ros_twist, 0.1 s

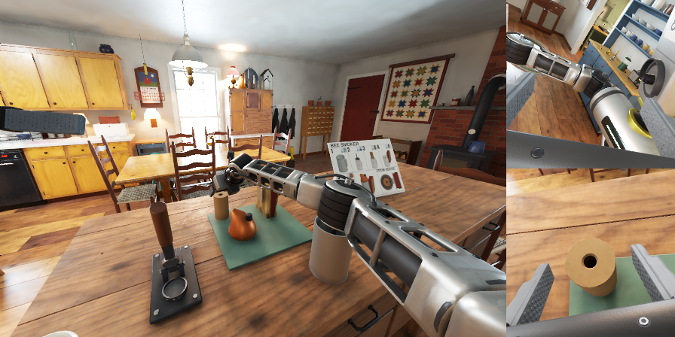R 749 -234 132, 74 7 -67, 10 -100 0, 81. L 336 63 442, -48 -87 -7, -84 44 32, 110. Base. Camera 123 -43 441, 84 -43 -32, -46 -89 0

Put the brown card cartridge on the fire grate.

right_twist: {linear: {x: 0.045, y: 0.012, z: -0.104}, angular: {x: -0.01, y: -0.03, z: 0.04}}
right_gripper: {position: 0.081}
left_twist: {linear: {x: 0.000, y: 0.000, z: 0.000}, angular: {x: 0.00, y: 0.00, z: 0.00}}
left_gripper: {position: 0.110}
cmd_vel: {linear: {x: 0.000, y: 0.000}, angular: {z: 0.00}}
